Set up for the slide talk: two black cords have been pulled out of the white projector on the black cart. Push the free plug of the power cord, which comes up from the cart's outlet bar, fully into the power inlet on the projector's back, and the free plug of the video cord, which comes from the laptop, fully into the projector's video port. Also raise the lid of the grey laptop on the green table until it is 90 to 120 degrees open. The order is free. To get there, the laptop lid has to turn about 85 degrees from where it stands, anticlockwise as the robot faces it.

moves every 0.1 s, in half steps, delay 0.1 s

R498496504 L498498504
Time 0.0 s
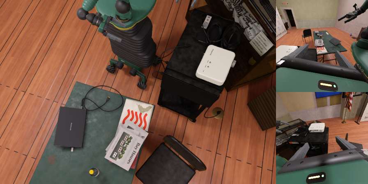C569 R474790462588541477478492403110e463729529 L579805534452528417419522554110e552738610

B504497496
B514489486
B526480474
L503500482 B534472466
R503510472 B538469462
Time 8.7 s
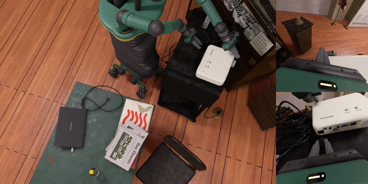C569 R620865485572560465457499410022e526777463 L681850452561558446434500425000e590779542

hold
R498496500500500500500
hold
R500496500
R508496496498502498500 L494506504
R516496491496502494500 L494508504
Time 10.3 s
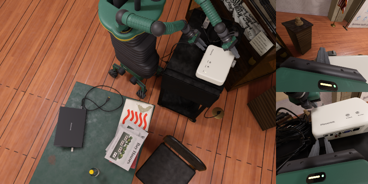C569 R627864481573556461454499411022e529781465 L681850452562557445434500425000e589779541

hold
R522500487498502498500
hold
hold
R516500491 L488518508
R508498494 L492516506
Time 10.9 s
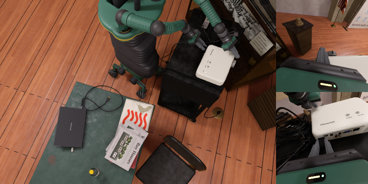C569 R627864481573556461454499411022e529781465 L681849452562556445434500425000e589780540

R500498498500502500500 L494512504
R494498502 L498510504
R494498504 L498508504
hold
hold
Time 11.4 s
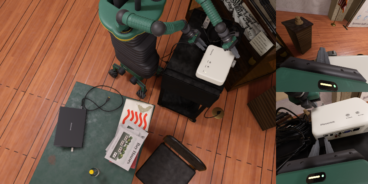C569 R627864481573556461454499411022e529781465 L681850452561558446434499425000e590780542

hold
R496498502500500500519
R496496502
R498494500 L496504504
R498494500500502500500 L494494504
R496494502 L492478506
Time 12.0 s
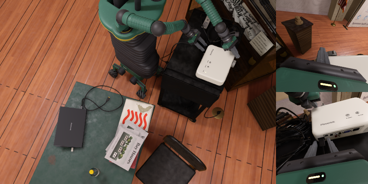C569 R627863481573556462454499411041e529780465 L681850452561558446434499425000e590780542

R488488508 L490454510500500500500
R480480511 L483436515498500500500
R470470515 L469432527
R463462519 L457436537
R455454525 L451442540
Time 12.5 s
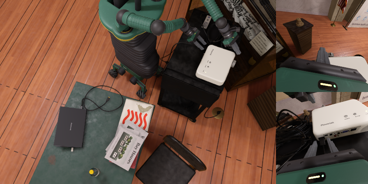C569 R624860483573556461453499412041e527777465 L679839456561558446434499425000e587769546

R449448524 L451448540
R451448524 L459460533
R455454525 L471474521
R467466517 L486488512500500500500
R480478509
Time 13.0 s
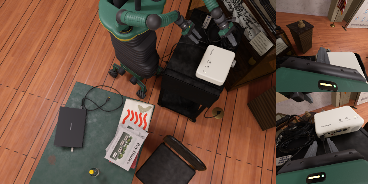C569 R611847490573556461454499411041e519764467 L668827465561558446434499425000e576753552

R490488504
hold
hold
hold
hold
hold
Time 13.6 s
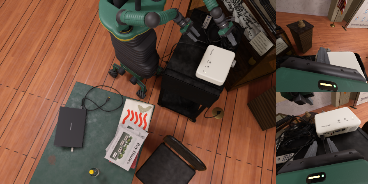C569 R609845490573556461453499412041e518763467 L668827465561558445434499425000e576753552

B501496500
B503487502
B506474505
B509461506
B511451507
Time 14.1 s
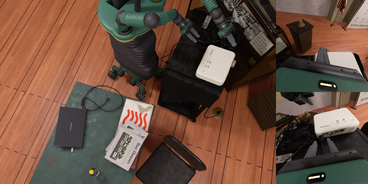C569 R607845484573556461454498411041e514762457 L666827460561558446435498424000e571753543

B513445509
R488496490 B514442510
B514443509
B513448508
B511455507
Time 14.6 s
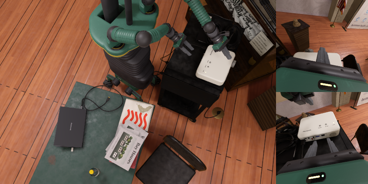C569 R594845458575556464457500410041e506762434 L654827434563558448437499422000e560753521

B509464506
B506475504
B503487502
hold
hold
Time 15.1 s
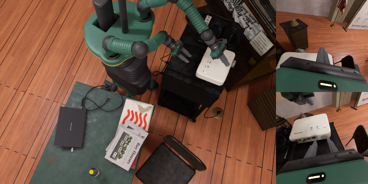C569 R590845446575556466459500409041e502763419 L650827424564558450438499421000e554753508

hold
hold
R496498494500500500500
hold
R494496496
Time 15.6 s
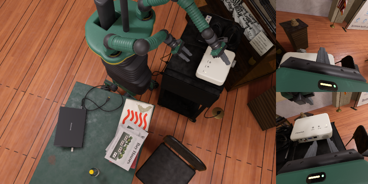C569 R591845448575557465459499409041e501763419 L651827426564558449438499421000e554753507

hold
hold
hold
R488502490500494502507
R473508471502488506500
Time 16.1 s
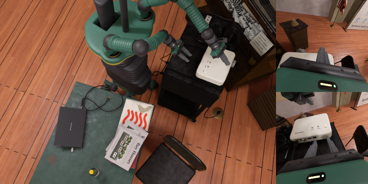C569 R590845446575557466460499408047e500762417 L651827426564558449438499421000e554753507

R452516446504478510500
R434526428504470512500
R419534419506466512500
R408538421506464512500
R402542427506462510500
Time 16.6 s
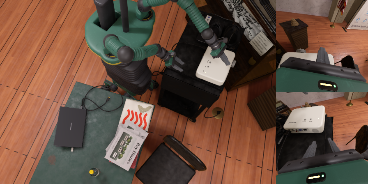C569 R573853428575566489486499401048e473758402 L651827425564558449438499421000e554753507

R400548435508462510500
R396552445508464508500
R396554451508466506500
R393556457506466504500
R391558462506466502500
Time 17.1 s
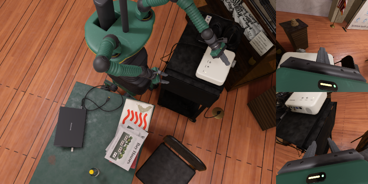C569 R545867413569570517519505402048e441766393 L651827425564558449438499421000e554753507

R389560468506468500500
R389562472506470500500
R389562476506470500500
R389564480504470500500
R388566484504472498500
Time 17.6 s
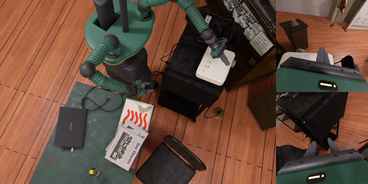C569 R518882406563568538544509410048e425777391 L650827425564558449438499421000e554753507

R388566486502472498500e460558499
R388566486502472498500e466560499
R388566488502474498500e474558499
R388566490500474498500e480556499
R388566492498474498500e484558499
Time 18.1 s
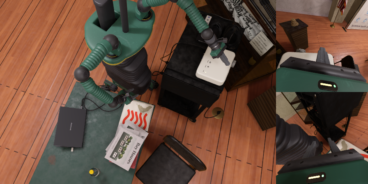C569 R485902402553564556567509426048e411795392 L650827425564558449438499421000e554753507

R388568494498474498500e486558502
R388568494498474498500e488564502
R386568492496476498500e492562504
R386570492494476498500e496564504
R386570494494476498500
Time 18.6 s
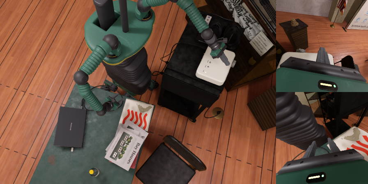C569 R454920400542563565582505443048e407812394 L650827425564558449438499421000e554753507

R388568492492476498500
R392566493492478500500
R400560491492480502500
R426546492492484502500
R452530494494488502500
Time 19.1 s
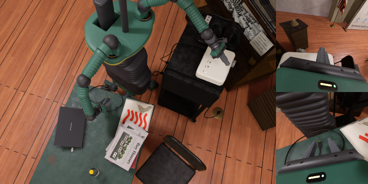C569 R428936398531565569591500458048e407827397 L650827425564558449438499421000e555753507

R476514497
hold
hold
R500498500498498500500
hold
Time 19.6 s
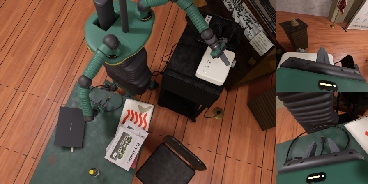C569 R425938397529567569592500461048e408829397 L651827425564558449438499421000e555753507

hold
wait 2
R502496504
R504496504
hold
hold
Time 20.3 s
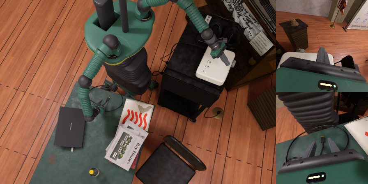C569 R425938397529567569592500462048e408829397 L651827425564558449438499421000e555753507

hold
R505508516500506500485
R511520530500512500500
R517532543498516500500
R517538545498516500500e477522527
R513534532500512500500
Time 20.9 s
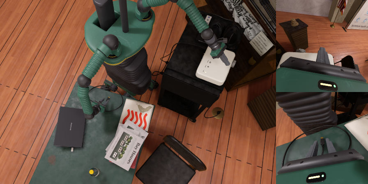C569 R428944404535567566589500454033e404832401 L651827425564558449438499421000e555753507

R507528518
R504524510
R504522506
R502512504
hold
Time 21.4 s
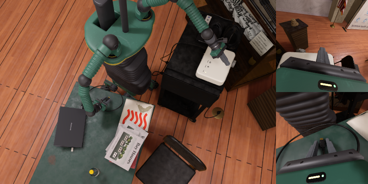C569 R430952408537566565587500450033e406838402 L651827425564558449438499421000e555753507

hold
R500496504498500500467
hold
R500498502
hold
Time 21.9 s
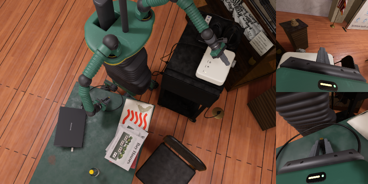C569 R430952408537567564587500450020e406838402 L651827425564558449438499421000e555753507

hold
hold
R498478502
R498456500
R500428502
R500408504e470418495
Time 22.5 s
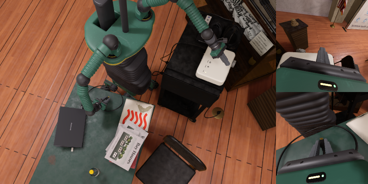C569 R429946408537567564587500450020e404833402 L651827425564558449438499421000e555753507

R500398504e470412503
R506398502502502498500e478414505
R530404499500510498500e482420507
R558412496500520496500
R588426493498528494500
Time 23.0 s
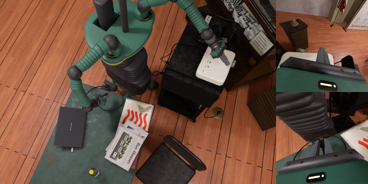C569 R436919407542568561583499444020e396804403 L650827425564558449438499421000e555753507

R610440490496534492500
R620446488496534490500e489470516
R620444488496532488500e489478516
R620442488496530488500e494478512
R618442488496528488500
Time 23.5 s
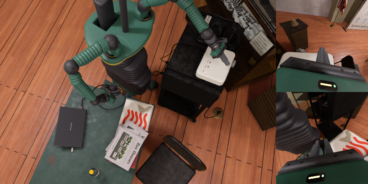C569 R467904404562565544564491423020e394794406 L650827425564558449438499421000e555753507

R618440488496526486500
R618438490498526486500
R616438492498524486500
R616438492498522486500
R616438494498522488500
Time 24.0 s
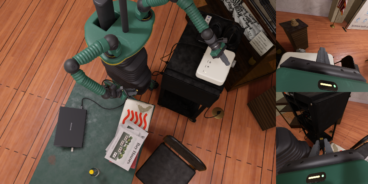C569 R495890402575559529546485413020e396791405 L651827425564558449438499421000e555753507

R616438498498522488500
R616438500498522488500
R616436502500522488500
R616436506500524488500
R614438508500524488500 L500498502
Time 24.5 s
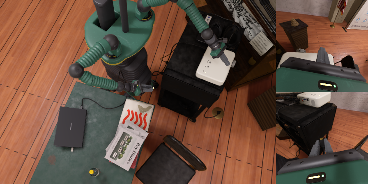C569 R529873402585552512525482405020e406794396 L651827425564558449438499421000e554753507

R614438512500522488500 L510504502500506500500
R614440516500522490500e582536451 L522512505500512500500
R615442524502524492500e602530449 L538520505498518498500
R615444530502526494500 L548524504498524498500
R613446538502526496500 L554524504498526498500
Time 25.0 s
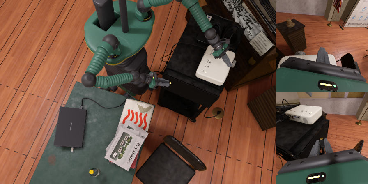C569 R555860406589546497506482402020e423800386 L656831424559558443431500428000e563759514

R611450546502528498500 L554520508496524498500
R604456555502530502500 L540528509496518498500
R596464565502532504500 L524540507498512498500
R584472577502534508500 L508548502
R573480588500534512500 L500548502
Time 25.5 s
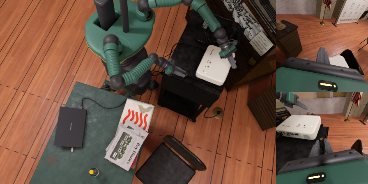C569 R585849422583550473478484404020e475801384 L667842425549556434420500440000e582785528

R559490602499534518500 L496536502
R546502610499536522500 L494524502
R535512607499532522500 L494518502
R529522595499526518500 L496514502
R532534565500516512500 L496506500
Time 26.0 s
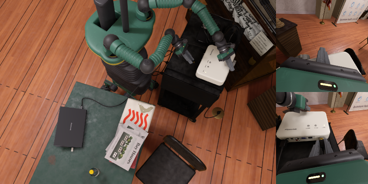C569 R597851448561562451455476414019e516800415 L667849425549556433420500440000e583788527

R535542537500508506500
R532542515
R526534505
R516518503
hold
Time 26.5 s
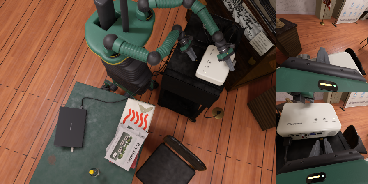C569 R605861454557564448453474416019e522806426 L667849425550556433420500440000e583788527

hold
R498496498502500498500
hold
hold
R500498498504500498500
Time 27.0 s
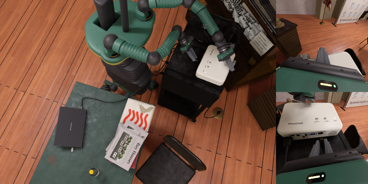C569 R605861454558564449453475415019e522806425 L667849425550556433420500440000e583789527

R502498496508498494500
R504496494514498488500
R508496494518496487500
R510498492520496487500
R508498492521496485500
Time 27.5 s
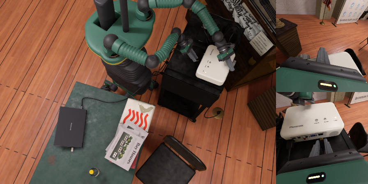C569 R607861453564565459453491412019e518807418 L667849425550556433420500440000e583789527

R506498494516496487500
R504496496510498492500
hold
R500498500502500498500
hold
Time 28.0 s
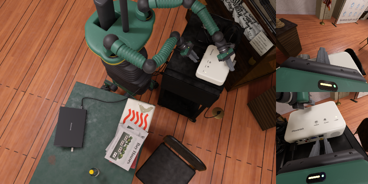C569 R609861453569564466455501411019e515809414 L667849425550556433420500440000e583789527

hold
hold
hold
R496498498e498508498
R496498496e498510498
hold
